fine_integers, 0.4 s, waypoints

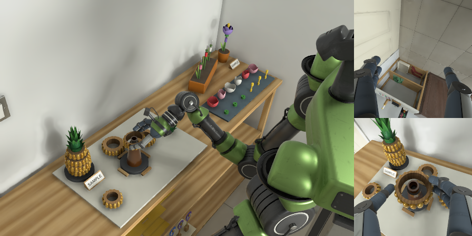R 620 -55 955, 72 23 -66, 31 -95 0, 73, tips 0 -47 145, 12 40 146, -12 47 147. L 531 686 871, 33 34 -88, -94 6 -33, 126, tips 0 75 145, 12 -74 147, -12 -74 147. Camera 109 805 1953, 29 -69 -67, -90 -44 7
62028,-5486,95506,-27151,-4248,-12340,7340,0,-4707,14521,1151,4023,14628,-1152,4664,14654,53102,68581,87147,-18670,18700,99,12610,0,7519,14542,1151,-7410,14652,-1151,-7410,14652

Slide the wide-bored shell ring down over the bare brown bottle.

62007,-5475,87708,-27147,-4242,-12366,5891,0,-3350,14427,1152,3239,14522,-1152,2901,14547,53103,68582,87144,-18662,18694,103,12610,0,7519,14542,1151,-7410,14652,-1152,-7410,14652
